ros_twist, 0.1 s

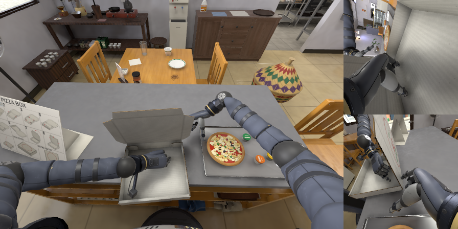R 476 -76 107, -67 17 -73, 30 95 -6, 66, tips 15 -12 123, 17 95 126, 7 44 74, -10 40 66, -21 39 59. L 392 67 11, 55 -2 -83, -4 100 -5, 56, tips 4 3 124, 11 -91 127, 6 -45 63, -10 -43 56, -22 -41 51. Base. Camera 123 5 680, 64 2 -77, 4 -100 0

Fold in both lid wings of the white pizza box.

right_twist: {linear: {x: 0.032, y: -0.016, z: -0.033}, angular: {x: 0.18, y: 0.23, z: -0.71}}
right_gripper: {position: 0.065}
right_thumb: {thumb_x: 0.000, thumb_y: 0.000, thumb_z: 0.000}
right_index: {index_x: 0.000, index_y: 0.000, index_z: 0.000}
right_middle: {middle_x: 0.000, middle_y: 0.000, middle_z: 0.000}
right_ring: {ring_x: 0.000, ring_y: 0.000, ring_z: 0.000}
right_little: {little_x: 0.000, little_y: 0.000, little_z: 0.000}
left_twist: {linear: {x: 0.002, y: -0.004, z: 0.001}, angular: {x: 0.01, y: -0.01, z: -0.04}}
left_gripper: {position: 0.041}
left_thumb: {thumb_x: 0.000, thumb_y: 0.000, thumb_z: 0.000}
left_index: {index_x: 0.000, index_y: 0.000, index_z: 0.000}
left_middle: {middle_x: 0.000, middle_y: 0.000, middle_z: 0.000}
left_ring: {ring_x: 0.000, ring_y: 0.000, ring_z: 0.000}
left_little: {little_x: 0.000, little_y: 0.000, little_z: 0.000}
cmd_vel: {linear: {x: 0.000, y: 0.000}, angular: {z: 0.00}}
